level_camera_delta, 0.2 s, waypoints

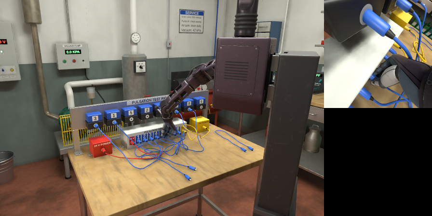R 15 546 1277, -43 90 -3, 75 37 55, 7, tips 12 26 106, 18 47 107, 3 46 107, -10 41 102, -23 40 91. Base. Camera 1414, 0 28 96, 100 0 0

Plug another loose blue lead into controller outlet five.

R502501498501500500493t506544475i498475488m501486493r501495498l500500500 B500500500
